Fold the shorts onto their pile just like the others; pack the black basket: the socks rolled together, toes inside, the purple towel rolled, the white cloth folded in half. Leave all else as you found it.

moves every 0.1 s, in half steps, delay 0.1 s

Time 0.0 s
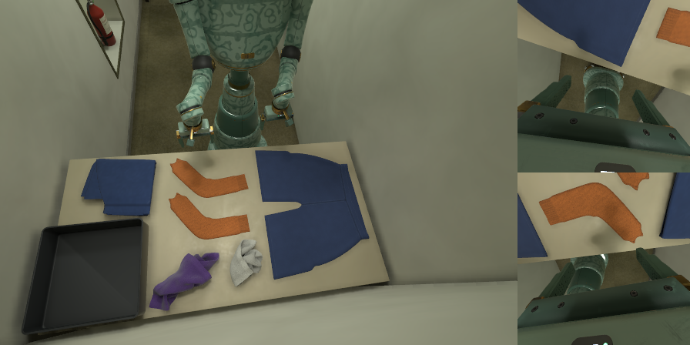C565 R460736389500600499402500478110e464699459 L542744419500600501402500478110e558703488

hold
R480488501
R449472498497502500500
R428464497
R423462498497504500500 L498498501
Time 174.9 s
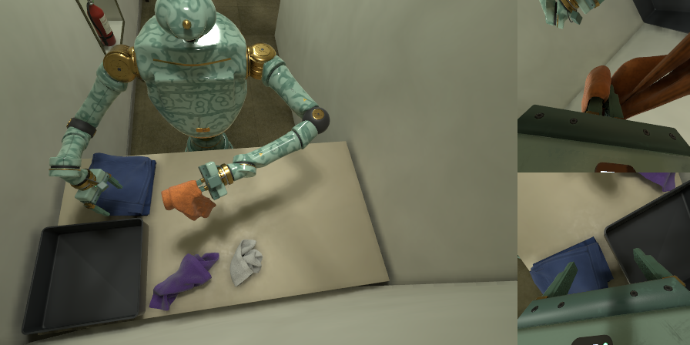C565 R389738325530594484484488402101e351723393 L458689314412500453541550424007e566675379

hold
hold
hold
hold
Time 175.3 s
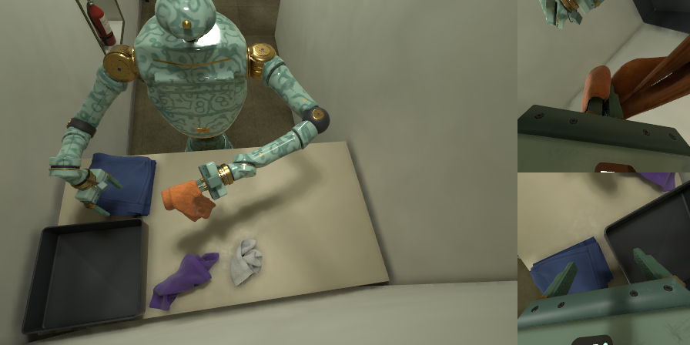C565 R389738325530594484484488402101e351723393 L458689314412500453541550424007e566675379

hold
hold
hold
hold
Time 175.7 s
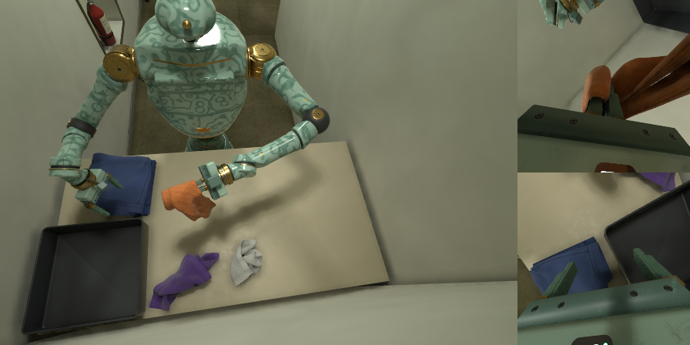C565 R389738325530594484484488402101e351723393 L458689314412500453541550424007e566675379

hold
L501506502488500492500
L501512502475500482500
L500514500472502479500
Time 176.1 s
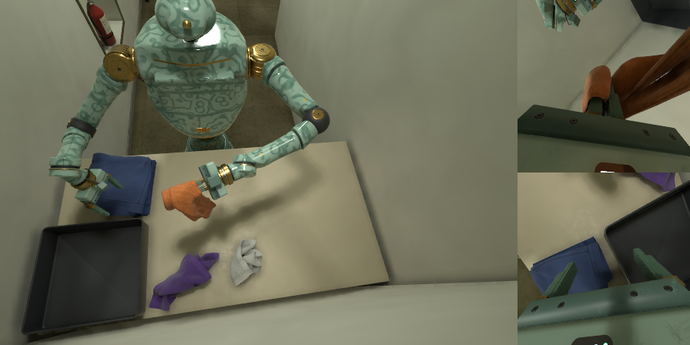C565 R389738325530594484484488402101e351723393 L458690314412501453543544421007e566675379

L497514503472502479500
L497514503469502479500e504558507
L498514501471502477500e502566509
L503516497471500477500
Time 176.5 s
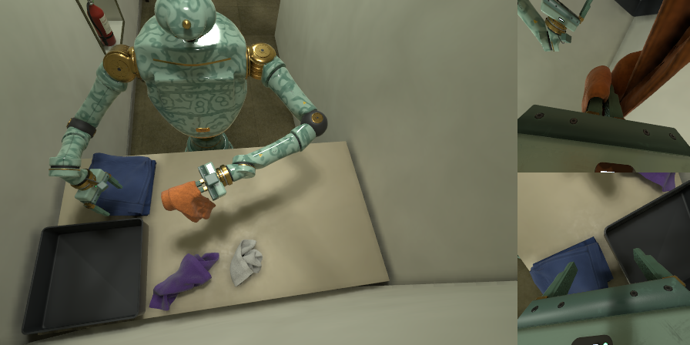C565 R389738325530594484484488402101e351723393 L457693314412506453547518413007e566680379

L500514500471502480500
L498514501471504480500
L498512501472504479500
L500514503472504479500
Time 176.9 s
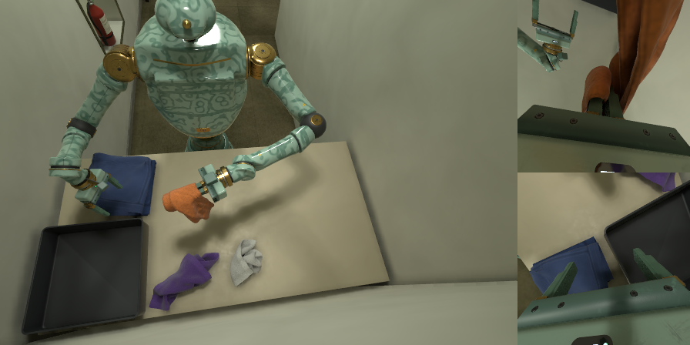C565 R389738325530594484484488402101e351723393 L458696314412510454546491412006e566683379

L500514503472504479500
L498514501472504479500
L498516501472506479500
L498514501471506477500
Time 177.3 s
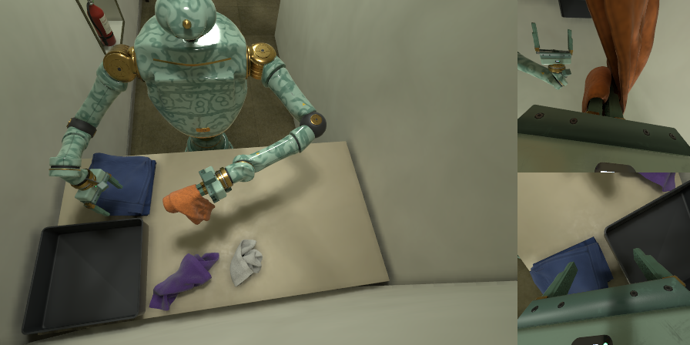C565 R389738325530594484484488402101e351723393 L457700314412515454538463415006e565681379

L500514500471506477500
L500514500472506479500
L500514500472506479500
L498514501472506479500
